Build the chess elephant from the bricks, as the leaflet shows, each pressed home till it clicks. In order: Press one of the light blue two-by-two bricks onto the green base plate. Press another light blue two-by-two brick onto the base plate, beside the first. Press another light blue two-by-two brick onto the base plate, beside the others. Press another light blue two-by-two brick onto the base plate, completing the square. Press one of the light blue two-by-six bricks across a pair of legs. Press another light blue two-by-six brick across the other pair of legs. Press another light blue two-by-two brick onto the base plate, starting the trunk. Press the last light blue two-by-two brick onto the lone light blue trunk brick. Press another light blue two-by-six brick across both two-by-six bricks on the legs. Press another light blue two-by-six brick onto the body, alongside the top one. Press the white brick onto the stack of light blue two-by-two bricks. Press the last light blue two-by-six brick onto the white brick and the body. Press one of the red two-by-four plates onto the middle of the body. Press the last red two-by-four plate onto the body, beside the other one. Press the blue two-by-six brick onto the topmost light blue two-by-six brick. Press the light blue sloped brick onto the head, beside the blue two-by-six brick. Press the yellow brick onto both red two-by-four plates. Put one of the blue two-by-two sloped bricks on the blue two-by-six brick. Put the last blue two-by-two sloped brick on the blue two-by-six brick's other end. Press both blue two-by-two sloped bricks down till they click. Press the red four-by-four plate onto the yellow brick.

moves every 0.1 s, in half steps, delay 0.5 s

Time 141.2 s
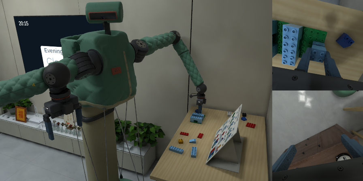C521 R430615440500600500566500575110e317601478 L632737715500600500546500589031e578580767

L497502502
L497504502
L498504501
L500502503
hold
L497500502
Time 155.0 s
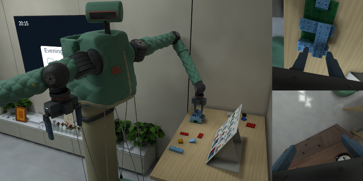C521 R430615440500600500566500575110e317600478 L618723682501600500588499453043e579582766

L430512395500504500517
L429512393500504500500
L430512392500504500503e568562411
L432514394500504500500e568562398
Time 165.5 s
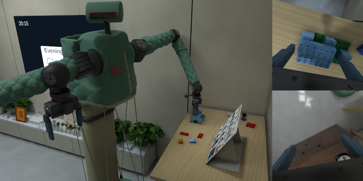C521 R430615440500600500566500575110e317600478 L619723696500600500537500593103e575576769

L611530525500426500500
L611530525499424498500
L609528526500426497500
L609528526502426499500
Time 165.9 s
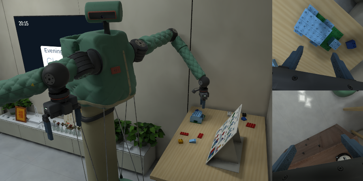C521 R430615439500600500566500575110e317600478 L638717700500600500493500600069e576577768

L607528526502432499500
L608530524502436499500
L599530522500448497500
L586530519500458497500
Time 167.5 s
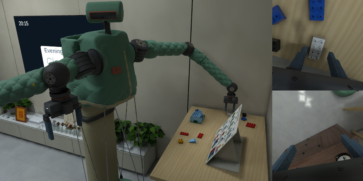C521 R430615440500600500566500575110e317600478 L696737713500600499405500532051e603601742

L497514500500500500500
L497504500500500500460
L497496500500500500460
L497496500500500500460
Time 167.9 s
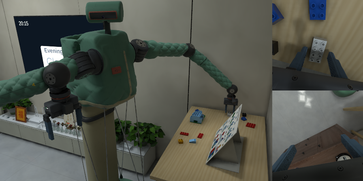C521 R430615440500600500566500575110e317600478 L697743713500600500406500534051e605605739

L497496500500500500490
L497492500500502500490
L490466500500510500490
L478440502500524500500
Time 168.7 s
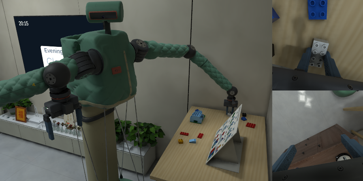C521 R430615440500600500566500575110e317600478 L696743713500600500407500537031e604605739

R499500498 L382474502500594503500
L384478502500596503500
L380480503500596503500e445458546
Re502494496 L380482503498590501500e445462543
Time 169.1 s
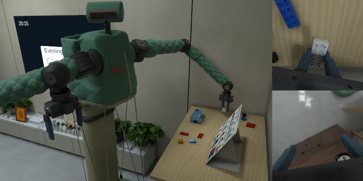C521 R430615440500600500566500575110e316601479 L681730714501600501432500574031e594592754

L383486503498580501500
L394494504500566500500
L418514503500546500500
L447524501500526500500
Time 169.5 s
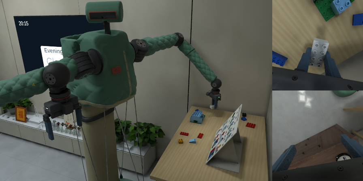C521 R430615440500600500566500575110e317600478 L656726714500600500495500600031e582582764

L476526501500510503500
L493522501
L498516501
L497510502
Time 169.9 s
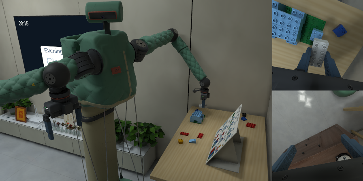C521 R430615440500600500566500575110e317600478 L635725715501600500542500591031e574575770

L497504502
L498500501
hold
hold
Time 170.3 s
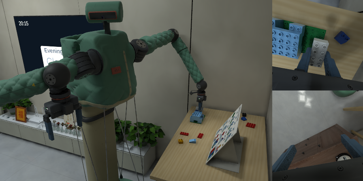C521 R430615439500600500566500575110e317600478 L632731715499600500546500589031e576576769

hold
L497498500
L497498500
L500502500
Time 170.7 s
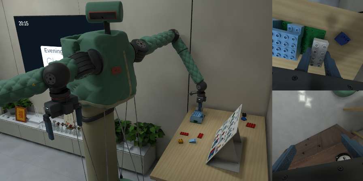C521 R430615440500600500566500575110e317600478 L632732715499600500546500589031e576577768

L502506499
L500506500
L498506501
L498502501
L500502503
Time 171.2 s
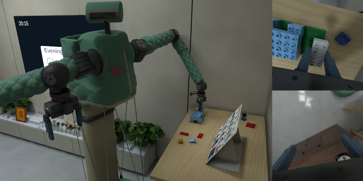C521 R430615440500600500566500575110e317600478 L632732715499600500546500589031e577577768

L497502502
L496502501502500499500
L496502498
L499502496
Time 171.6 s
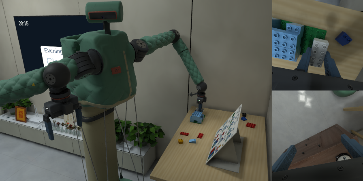C521 R430615439500600500566500575110e317600478 L632733715500600500546501589031e577578768

L499506498
L498508501
L498512501
L498516501
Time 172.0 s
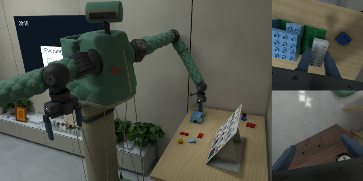C521 R430615439500600500566500575110e317600478 L632733715500600500546500589031e577578768

hold
hold
hold
L498506501
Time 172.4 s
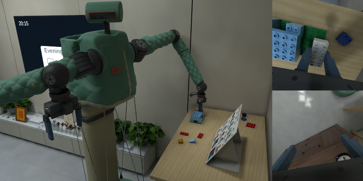C521 R430615439500600500566500575110e317600478 L632734715500600500546500589031e578578767

L498500501500500500512
L498498501
hold
hold
L497492500
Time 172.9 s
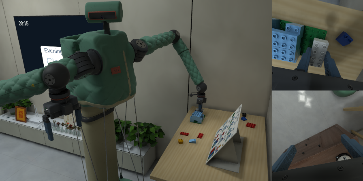C521 R430615439500600500566500575110e317600478 L632734715500600500546500589031e578579767

L500468497500498500500
L507444489501494502500
L527442463503484508500
L550454430504476512503
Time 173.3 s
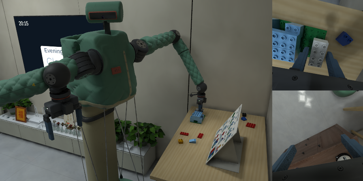C521 R430615440500600500566500575110e317600478 L632734715500600500546500589043e578578767

L563482412504470515500
L569502407505466516506
L570514404505464519500
L568516406504462518500
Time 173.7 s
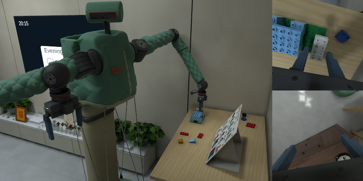C521 R430615440500600500566500575110e317600478 L635726712498600501541500591043e576576768

L567516404502460519500
L564514407501460517500e571558416
L565516405499462518500
L573514399498464517500
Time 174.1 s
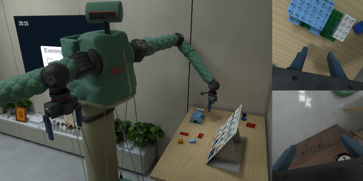C521 R430615439500600500566500575110e317600478 L649725692485599503519500598049e589588758

L567520404498470514500
L553522425497476510500
L540522441498484507500
L529520462500492503500
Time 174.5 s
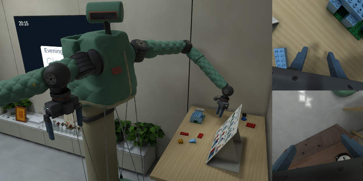C521 R430615440500600500566500575110e317601478 L663729673472596497490500600049e603600742

L514512482
L502502496499498498500
hold
hold
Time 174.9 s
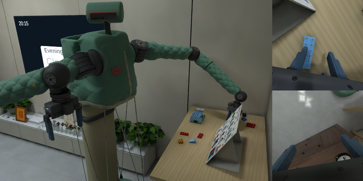C521 R430615439500600500566500575110e317601478 L676734655464593490472500596049e613610725

L500518500
L500536500
L499538498
L498526501e507514477
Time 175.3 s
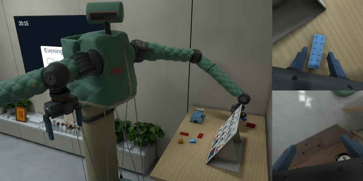C521 R430615440500600500566500575110e316601479 L678736653464593489470500596049e614613722

L497516502
L498504501500500500460
L497500502500500500460
L498498501502500499460
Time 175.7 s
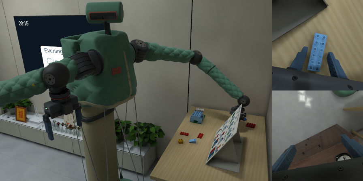C521 R430615439500600500566500575110e316601478 L678742652464593489471500596049e615616719

L498498501502500499460
L500498500500500500469
hold
L497494502
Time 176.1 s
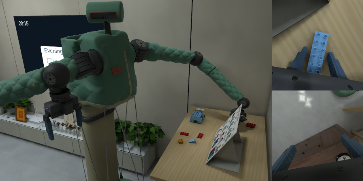C521 R430615440500600500566500575110e316600479 L678744653464592489470500595047e615617717

L491472507499496498500
L482448519499492498500
L461438544500484500500
L440444563500476500500
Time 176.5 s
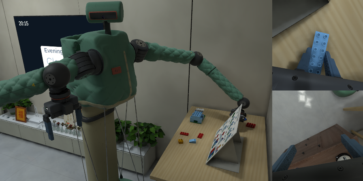C521 R430615439500600500566500575110e316600479 L678744653464593489470500595031e615617717

L430452576498468501500
L423458583498464501500
L423466583498462501500
L422468585500460503500
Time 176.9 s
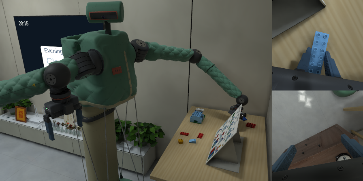C521 R430615439500600500566500575110e316600479 L674736657465593487464500593031e612610727

L422468585498460501500
L423468583500462500500
L423468583500464500500
L425470582498466501500e432444556
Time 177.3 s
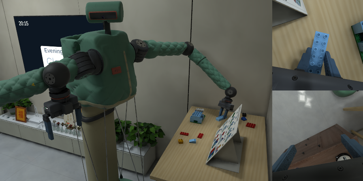C521 R430615440500600500566500575110e316600479 L659728674470593479443500582031e599597747

L429478578498472501500
L436490568500476500500
L451508554501484502500
L469518532500492500500
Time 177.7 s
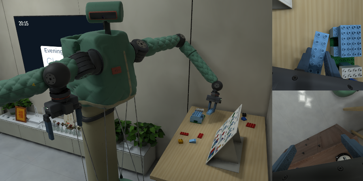C521 R430615440500600500566500575110e317600478 L643722691477593471422500562031e584582763

L485524517
L495522507
L498514501
L497508502
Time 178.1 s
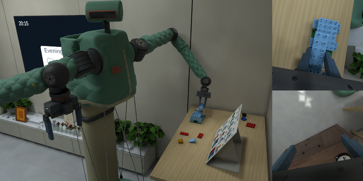C521 R430615440500600500566500575110e316599478 L630720706482593467412500548031e573573771

L496504501
L497502500
hold
hold
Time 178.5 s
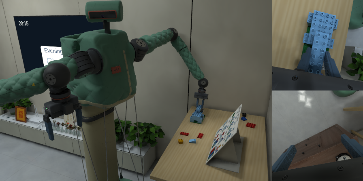C521 R430615439500600500566500575110e317599478 L628725708483593467412500547031e574575770

hold
hold
L498500501
L498504501
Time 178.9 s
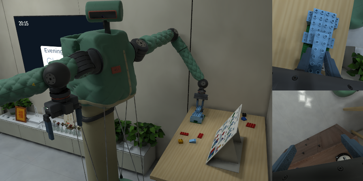C521 R430615440500600500566500575110e317599478 L628726708483593467412500547031e574575770

L497506500500498500500
L497506500
L500502503500500500500
hold
L497500502
L496500501
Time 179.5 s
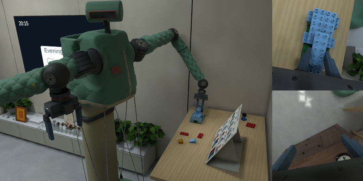C521 R430615440500600500566500575110e317599478 L628727708483593467412500547031e575576769

L496500498
L500502497
L499506498
L498510501
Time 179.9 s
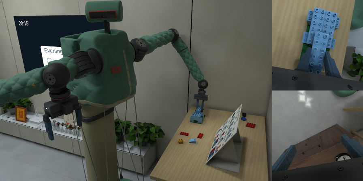C521 R430615439500600500566500575110e317599478 L628728708483593467411500546031e575576769

L498518501
L498524501
hold
hold
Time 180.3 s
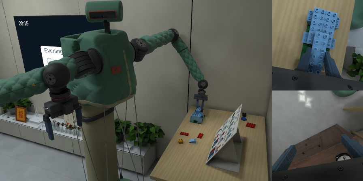C521 R430615440500600500566500575110e317599478 L628728708482593467411500546031e576576769

hold
L498508501
L498500501500500500512
L498498501
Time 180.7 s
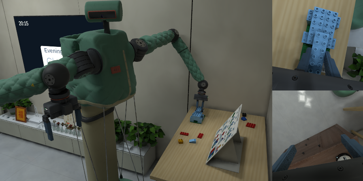C521 R429615439500600500566500575110e317599478 L628728708483593466411500546031e576577768

hold
hold
L496490501
L495466497502506499500
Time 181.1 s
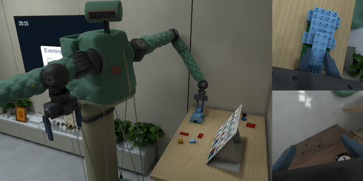C521 R430615439500600500566500575110e317599478 L628728708483593466411500546031e576576769

L493442485503514498505
L484444451506532495500
L476464415509550493513
L472492390513564490500
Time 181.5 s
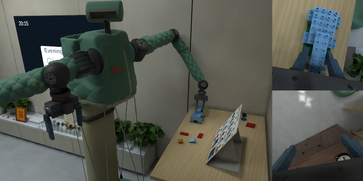C521 R430615440500600500566500575110e317599478 L628728708482593466411500546043e576576769

L473512384513572487515e556552461
L472524387510576484500e559562459
L475526390508580484506
L476524389504582482500
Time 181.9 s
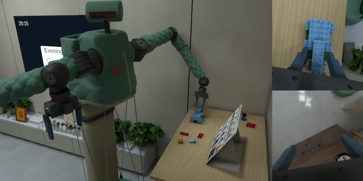C521 R430615440500600500566500575110e316599478 L625719698479594474424501565061e575573769

L473528389502580480500
L474528386500576480500
L477528383499572483500
L480528394497560487500
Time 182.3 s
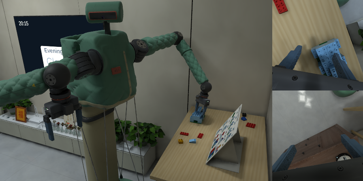C521 R430615439500600500566500575110e317600478 L620723674481598494469500595082e587585761

L480528404496548488500e545556434
L483528427495532491500
L489524450496518495500
L491516479499508498500
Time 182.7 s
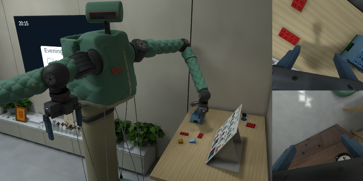C521 R430615439500600500566500575110e317600478 L615729650493600502525500597082e598599748

L496506495
hold
hold
hold
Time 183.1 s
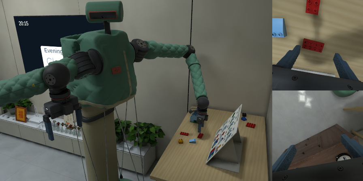C521 R430615439500600500566500575110e317600478 L612736634500600500549500587082e605608737

hold
hold
L501498502
hold
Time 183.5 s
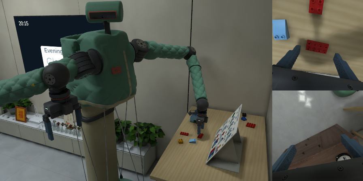C521 R430615439500600500566500575110e316600479 L612736633500600500550500586082e606609736

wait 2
L498524501
L499548498
L500546500
L500530500
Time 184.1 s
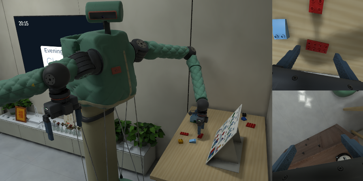C521 R430615439500600500566500575110e316600479 L612736633500600500550500586082e606609736

L500516503
L500506503500500500460
L500500503500500500460
L498500501500500500460
L498498501500500500490
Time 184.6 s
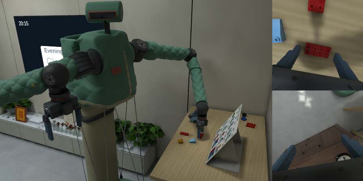C521 R430615439500600500566500575110e316600478 L612745632500600500550500586082e607614733

L500494503500502500490
L501474512500508500490
L503450523499520498500
L506438553497540500500
